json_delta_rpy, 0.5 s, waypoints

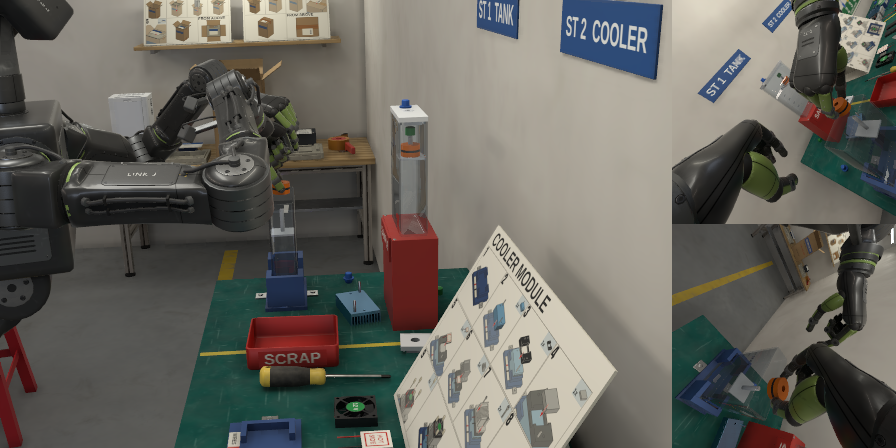R 472 24 1018, 41 -12 -90, 24 97 -1, 16, tips 15 26 124, 16 68 125, 7 45 63, -10 43 56, -22 42 51. L 519 156 1053, 42 -15 -89, -55 74 -39, 16, tips 15 -25 124, 15 -68 125, 6 -44 75, -10 -40 66, -22 -39 59. Base. Camera 176 -1364 1389, 27 91 -31, 96 -29 -3

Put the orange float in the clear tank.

{"right": {"position": {"x": -2.0, "y": -3.2, "z": -17.1}, "rotation": {"roll": 1.2, "pitch": -0.8, "yaw": 0.0}, "grip": 0.01, "thumb": {"thumb_x": 0.3, "thumb_y": 9.9, "thumb_z": -1.8}, "index": {"index_x": 1.2, "index_y": -9.7, "index_z": -2.2}, "middle": {"middle_x": 0.0, "middle_y": 0.0, "middle_z": -0.1}, "ring": {"ring_x": -0.3, "ring_y": -0.6, "ring_z": 0.1}, "little": {"little_x": 0.6, "little_y": -0.7, "little_z": 0.1}}, "left": {"position": {"x": -0.1, "y": -0.2, "z": 0.1}, "thumb": {"thumb_x": -0.2, "thumb_y": 0.3, "thumb_z": -0.4}, "index": {"index_x": -0.2, "index_y": -0.4, "index_z": 0.0}, "middle": {"middle_x": -0.1, "middle_y": 0.1, "middle_z": 0.0}, "ring": {"ring_x": 0.0, "ring_y": 0.0, "ring_z": 0.2}, "little": {"little_x": 0.2, "little_y": 0.0, "little_z": 0.0}}}
